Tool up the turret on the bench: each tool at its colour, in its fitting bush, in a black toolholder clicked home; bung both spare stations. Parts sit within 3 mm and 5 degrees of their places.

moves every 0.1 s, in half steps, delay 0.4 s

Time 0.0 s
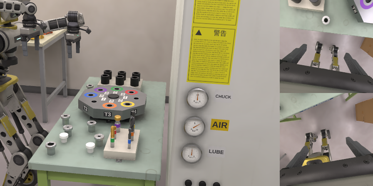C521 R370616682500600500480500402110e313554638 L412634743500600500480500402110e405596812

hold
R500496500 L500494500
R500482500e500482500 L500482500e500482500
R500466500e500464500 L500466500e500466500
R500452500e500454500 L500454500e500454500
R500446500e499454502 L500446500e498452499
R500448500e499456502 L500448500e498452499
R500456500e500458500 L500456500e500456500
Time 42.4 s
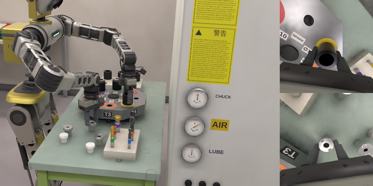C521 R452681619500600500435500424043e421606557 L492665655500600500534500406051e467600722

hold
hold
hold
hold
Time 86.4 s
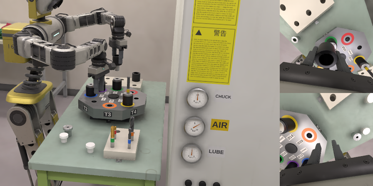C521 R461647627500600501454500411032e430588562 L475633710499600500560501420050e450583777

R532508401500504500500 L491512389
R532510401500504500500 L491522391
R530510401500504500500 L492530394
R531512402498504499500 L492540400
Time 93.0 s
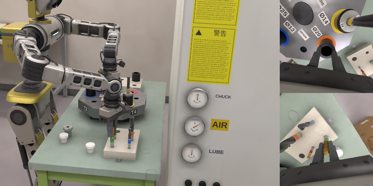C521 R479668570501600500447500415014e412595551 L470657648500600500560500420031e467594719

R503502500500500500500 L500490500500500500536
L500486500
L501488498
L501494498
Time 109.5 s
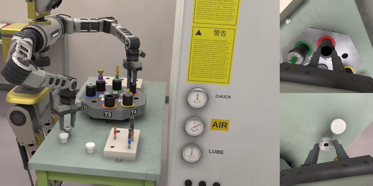C521 R426681606494600507425500434043e397596546 L496657697500600500560500420031e462592759

L500486500
L500490500
hold
L500500500
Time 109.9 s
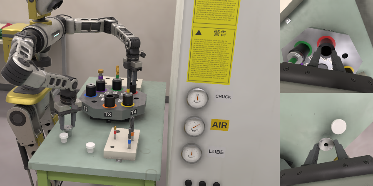C521 R427681606494600507425500434043e397596546 L496656697500600500560500420031e462591759

L500506500
L500514500
L501524498
L501530498
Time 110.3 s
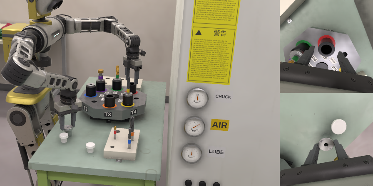C521 R427681606494600507425500434043e397596546 L496654697500600500560500420068e461591759

L498532499
L500526500
L500512500
hold
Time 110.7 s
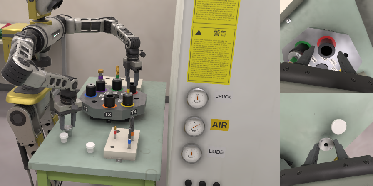C521 R427681606494600507425500434043e397596546 L496658697500600500560500420068e462593759

L500500500500500500460
L500500500500500500460
L500500500500500500460
L500500500498500499490
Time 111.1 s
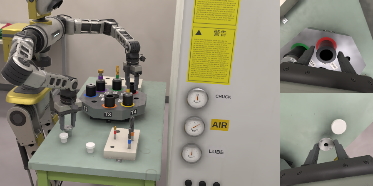C521 R427681606494600507425500434043e397596546 L496662697500600500560500420068e462594759

L500500500498500499490
L500500500500500500490
hold
L500494500
L500488500
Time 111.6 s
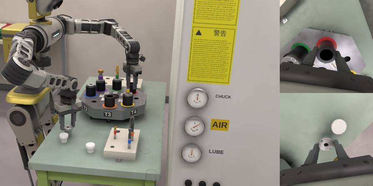C521 R427681606494600507425500434043e397596546 L496662697500600500560500420050e462594759

L500486500
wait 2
R500484500 L500492500500500500518
R502462504 L500496500
R511436524500500500500
R522420546 L500500500
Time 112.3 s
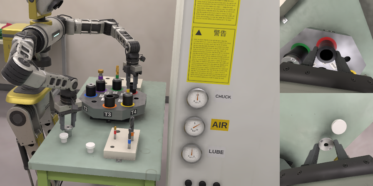C521 R427681606494600507425500434043e397596546 L496662697500600500560500420050e462594759

R532420566 L500486500
R536430577 L499468502
R540440582e609474545 L493458515
R544448586 L488458531499500502492
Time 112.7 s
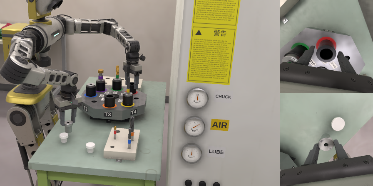C521 R428671609493600507424500435043e400594546 L496661697500600500560500420068e462594759

R547454588 L475474557
R549458587 L465492580498500503500
R551460586e579476575 L458504589496500505500
R553464588e571472581 L453510588495500506500
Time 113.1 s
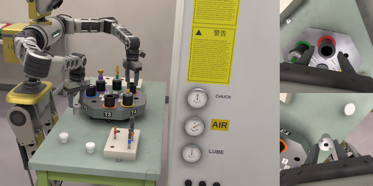C521 R436657626493600507425500434043e422589556 L495654699500600500560500420067e460590763

R559466587 L446516585495500506500
R561468587 L438520579494500508500
R564472584 L430524570495500509500
R565476582 L423526562495500509500
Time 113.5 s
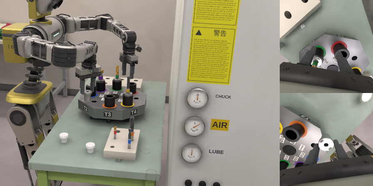C521 R447648644493600507424499434043e440584572 L487653715497600498560500420060e449591779

R569480580 L418528552495500506500
R573484578 L413530543495500506500
R575488577 L408532532497500508500
R577490576 L406532525497500508500
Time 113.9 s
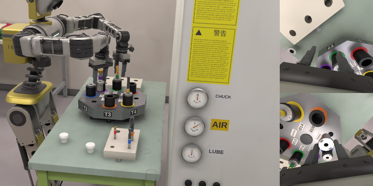C521 R460642663493599507425499434043e450582591 L474657731492599494560500420060e432592793

R580496573 L405534520495500506500
R579500570 L409536515496500505500
R570504560 L424536509
R558508549 L442530505
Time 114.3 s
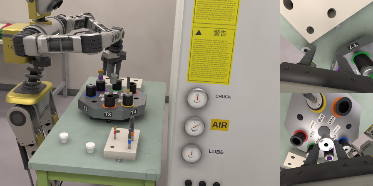C521 R476639680493599507425499434043e456582611 L455664740487599490560500420060e415593800

R540506529 L463520504
R522504515 L480512502
L493506499
hold
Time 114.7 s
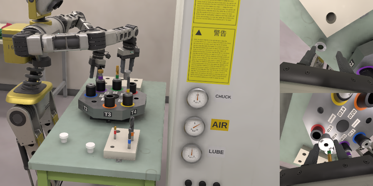C521 R491640694493599507424499434043e455585632 L437671743485598488560499420060e403592803

hold
R501498498
hold
hold
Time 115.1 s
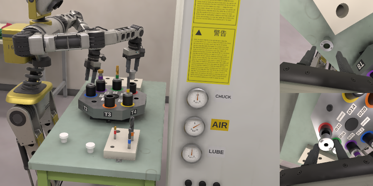C521 R495641697493599508425500434043e454586637 L433674743485598488560500420060e402592803

R499516502 L500514500
R499532502 L498528499
R499538502 L498530499499500502500
R500532500 L500526500
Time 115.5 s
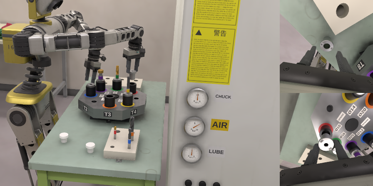C521 R496641697493600508424500434043e454586637 L433674743485598488560500420060e402592803

R500534500 L498516499
R500536500 L498508499500500500460
R500536500 L500504500500500500460
R500528500 L502502501500500500460
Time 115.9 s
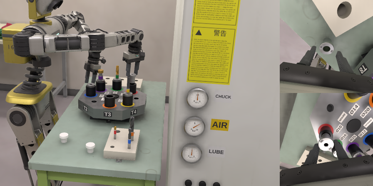C521 R495647698493599507424500434043e454589637 L433679743484598488560500420060e405593803

R500516500 L502502501500500500490
L500502500500500500490
L500502500500500500490
hold
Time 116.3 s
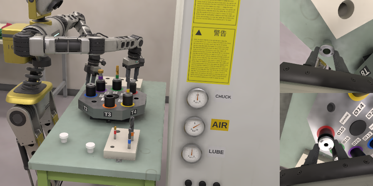C521 R495655698493600507424500434043e454594638 L433680743484598488560500420042e406593802

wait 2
R500504500500500500517 L500484500
R500502500 L502462497
R501500498 L510432490
R501492498 L518408484
R501478498 L523400477
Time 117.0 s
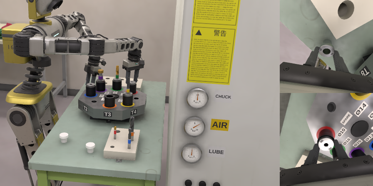C521 R495656698493599508424500434043e454594638 L433680743484598488560500420042e405593803

R503464492 L531404471
R516460464 L538410461
R529464431500500500476 L543416455
R539472409498500499500 L549424447
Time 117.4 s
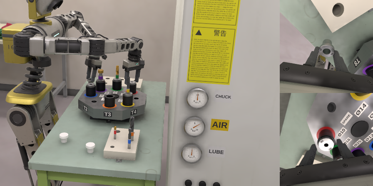C521 R495655697493599507424500434060e454593637 L436665740484598488560500420042e404591803

R541480400 L554432441
R540486394498500499500 L556440435
R537492392498500499500 L556448429
R531494392497500498500 L555456421
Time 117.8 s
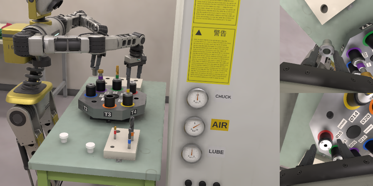C521 R500647687494600507424500434043e456588627 L444646732484598488560500420042e418591799

R527496391497500498500 L553466417e584448429
R520496388497500498500 L549474412e575448427
R514498386497500498500 L545482408e569468422
R505500387497500498500 L535492400e567484412
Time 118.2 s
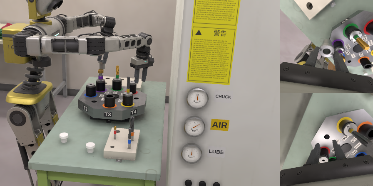C521 R508645665495600506424500435036e456587612 L456634718484598488560500420042e439589788

R497502388496500499500 L531498400
R490502387496500499500 L521504399
R483502390497500498500 L514512399
R476504389497500498500e455490421 L508518397
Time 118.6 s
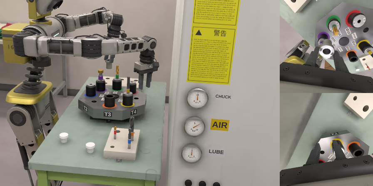C521 R512644638497600504425501434036e453586596 L467629696484598488560500420042e455581771

R471506391e453492427 L502522397
R467508393498500499500 L500528400
R465510396498500499500 L499530405
R466514407 L496532418
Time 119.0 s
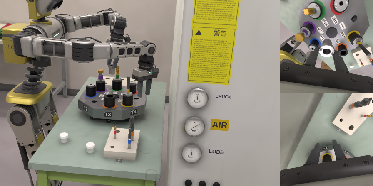C521 R509644617499600502425500434036e445585579 L470631676484598488560500420042e464581751

R471512424 L495528435
R482510452 L498518460
R490506477 L500508480
R496502492 L501502493
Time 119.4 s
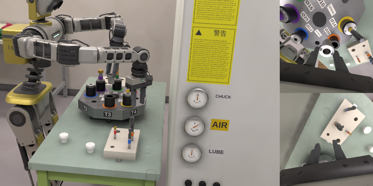C521 R502646594500600501425500434036e434586566 L470637655484598488560500420042e468584731

hold
hold
hold
R499516502 L500516503
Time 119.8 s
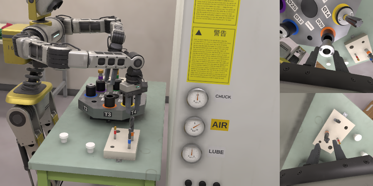C521 R498648585500600501425500434036e430587562 L469640648484598488560500420042e468586725

R499534502 L502534501
R499554502 L502538501e501514498
R502562501498500499500 L500532500e501510496
R499552502 L500534500e501512498
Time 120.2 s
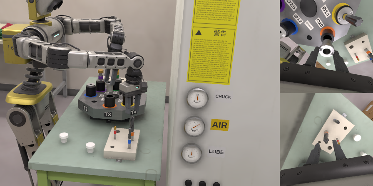C521 R498649585500600500425500434036e430587562 L469642647484598488560500420042e468586726

R499536502 L500538500
R500518500 L500534500
R500508500 L499530502
L500518500
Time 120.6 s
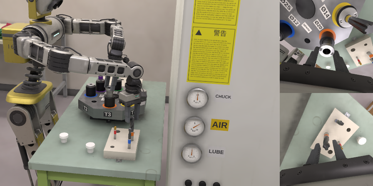C521 R498661585500600500425500434036e431591563 L469650648484598488560500420042e468590725

hold
hold
R501502498500500500464
hold
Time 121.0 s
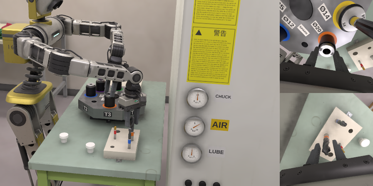C521 R498663585500600500425500434036e431592563 L469656648484598488560500420042e468593725

hold
hold
hold
hold
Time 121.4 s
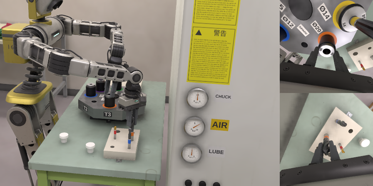C521 R498664585500600500425500434018e431592563 L469656647484598488560500420042e468593725

R500490500 L500502500500500500518
R500476500 L500500500
R502454501
R500440503 L499492502
R499432504 L499478502
R494434511 L499462507
R486438530 L500452533
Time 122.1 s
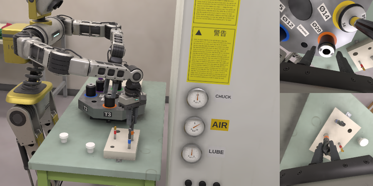C521 R498659585500600500424500434018e431591562 L469656647484598488560500420060e468593725

R479444549 L500448564501500498540
R476448560 L499452588502500497540
R472452565 L499458598504500495540
R469456565 L499464604504500495517
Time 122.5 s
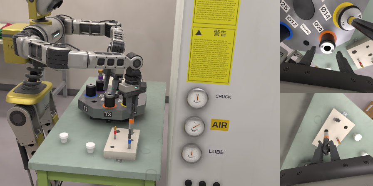C521 R497646588500600500425500434018e430586562 L469649650484598488560500420060e468589728

R470460568 L498468606505500497500
R470462568e512476514 L500470607507500495500
R470462570e514472518 L500472607507502495500
R468466569 L500474607505500494500
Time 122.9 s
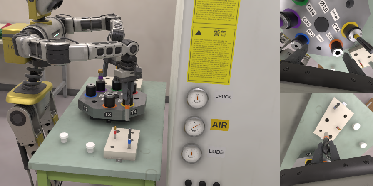C521 R491636601500600500425500434018e430581562 L469640670487599489560499420110e465584747

R468468569 L500476607505500494500e446488585
R470468570 L500478607508500493500e442486577
R469470572 L500480607508500493500
R467474574 L500480607507500495500
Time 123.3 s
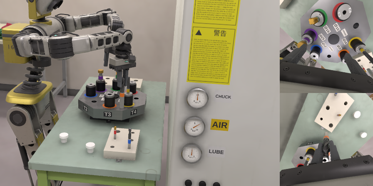C521 R484629616500600500425500434018e433577566 L469634693492599493560499420110e457581767

R467478574 L500480607504500495500
R467484571 L499484608504500495500
R470490568 L498486606504500495500
R476498553 L498490593
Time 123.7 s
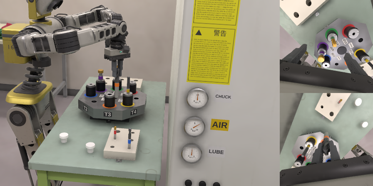C521 R478623631500600500424500434018e437573572 L470629716497600497560500420110e443580784

R484504536 L500496574504500498500
R492506519 L501502547
R495504509 L500506523
hold
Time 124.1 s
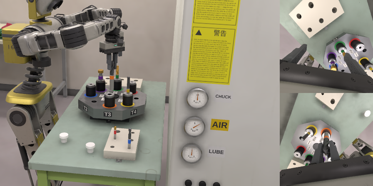C521 R471621646500600499425500434018e442570580 L469626740500600499560499420110e427583795

hold
L500500500
hold
R500500500
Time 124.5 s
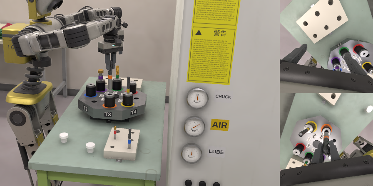C521 R470622648500600500425500434018e443571581 L469627745500600500560500420110e422585798

R500514500
R498528499
R498532499
R500530500
R500532500e503510500
R500534500e503510500
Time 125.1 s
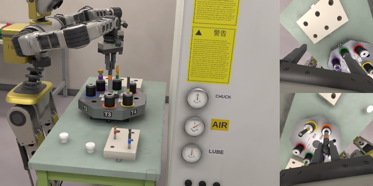C521 R470625648500600500425500434018e444572581 L469627745500600500560500420110e422585798

R500538500e504518501
R499544502e504520501
R499538502
R500526500
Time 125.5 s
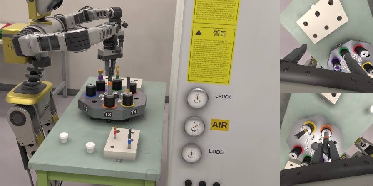C521 R470632648500600500425500434018e444575581 L469627745500600500560500420110e422585798

R498512499
hold
R500504500
hold
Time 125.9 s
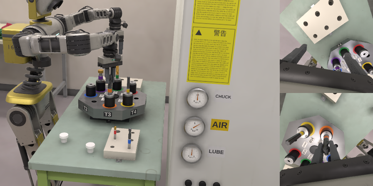C521 R470641648500600500425500434018e445579581 L469627745500600500560500420110e422585798

R500506500500500500518
hold
R500504500
R500498500
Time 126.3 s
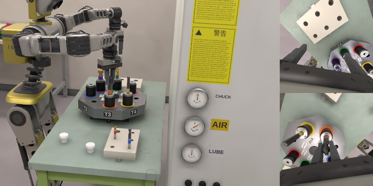C521 R470641648500600500425500434018e445579581 L469627745500600500560500420110e422585798

R500492500
R500478500
R500462500
R500442500
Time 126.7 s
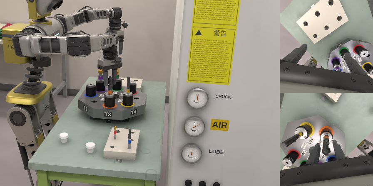C521 R470642648500600500425500434036e445579581 L469627745500600500560500420110e422585798

R502432494
R505446471
R509474446500500500490
R514506422
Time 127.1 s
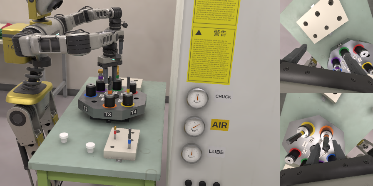C521 R470636648500600500425500434036e445576581 L469627745500600500560500420110e422585798

R516528408e457516441
R516544406
R516548408
R516554408
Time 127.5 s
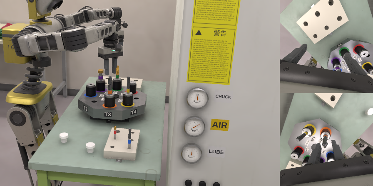C521 R472627640501600500425501434026e439574573 L469627745500600500560500420110e422585798

R515556410499500502500
R515558413
R516558416
R516562416
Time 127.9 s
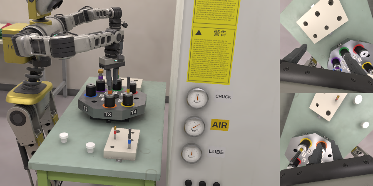C521 R475636620500600500425501434026e429580562 L469627745500600500560500420110e422585798

R515562420
R512556430
R509546446
R506530467
